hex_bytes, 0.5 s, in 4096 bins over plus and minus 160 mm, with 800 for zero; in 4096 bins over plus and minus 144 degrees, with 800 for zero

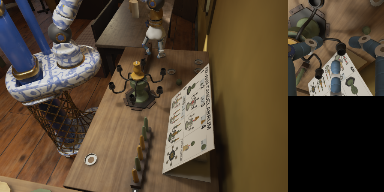R 31 550 825, -1 100 0, 100 1 -9, 49, tips 0 -33 146, 28 16 146, -28 16 147. Base. Camera 1551, -4 72 69, 100 5 0

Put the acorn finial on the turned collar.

8E7C5CC718047FE634A75800800800800800800800800800800800800
